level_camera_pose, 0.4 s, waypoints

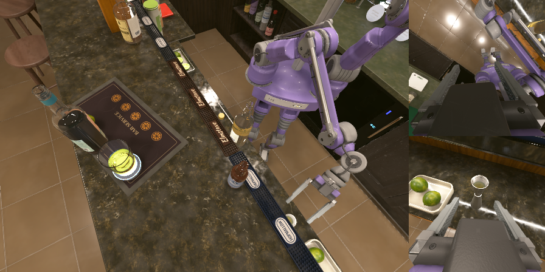R 354 752 98, -60 59 -54, -67 -1 74, 80. L 589 339 369, 0 100 0, -96 0 29, 80. Camera 1734, 2 89 46, 100 -2 0
R588688274440559446433499574080 L647585342500600500404500529080

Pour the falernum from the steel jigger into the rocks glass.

R579696268440559446433500574064
